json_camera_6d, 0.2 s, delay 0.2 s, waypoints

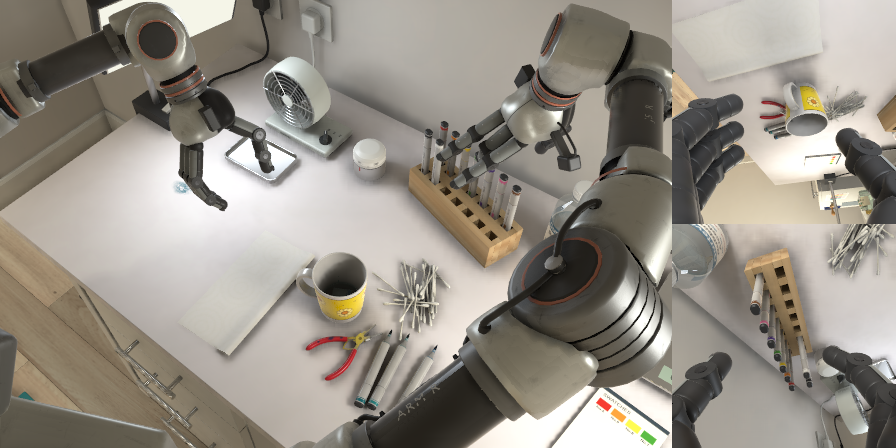R 254 -100 925, -9 42 90, -93 28 -22, 72, tips 0 -51 145, 23 103 129, 0 38 147, -23 103 129. L -148 -63 954, 37 78 50, 79 -55 27, 73, tips 0 51 145, 23 -40 147, 0 -40 147, -23 -40 147. Base. Camera 910, -4 -63 -78
{"right": {"position": [0.254, -0.100, 0.925], "rotation": [0.347, 0.862, -0.371, -0.934, 0.281, -0.220], "gripper": 0.072, "thumb": [0.000, -0.051, 0.145], "index": [0.023, 0.103, 0.129], "middle": [0.000, 0.038, 0.147], "ring": [-0.023, 0.103, 0.129]}, "left": {"position": [-0.148, -0.063, 0.954], "rotation": [-0.488, -0.294, 0.821, 0.790, -0.548, 0.273], "gripper": 0.073, "thumb": [0.000, 0.051, 0.145], "index": [0.023, -0.040, 0.147], "middle": [0.000, -0.040, 0.147], "ring": [-0.023, -0.040, 0.147]}, "base": [0.000, 0.000, 0.000]}

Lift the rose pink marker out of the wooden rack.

{"right": {"position": [0.265, -0.117, 0.974], "rotation": [0.476, 0.841, -0.258, -0.869, 0.404, -0.285], "gripper": 0.042, "thumb": [0.000, -0.038, 0.145], "index": [0.023, 0.103, 0.129], "middle": [0.000, 0.019, 0.147], "ring": [-0.023, 0.103, 0.129]}, "left": {"position": [-0.092, -0.062, 0.931], "rotation": [-0.627, 0.005, 0.779, 0.568, -0.681, 0.462], "gripper": 0.042, "thumb": [0.000, 0.036, 0.145], "index": [0.023, -0.022, 0.147], "middle": [0.000, -0.022, 0.147], "ring": [-0.023, -0.022, 0.147]}, "base": [0.000, 0.000, 0.000]}
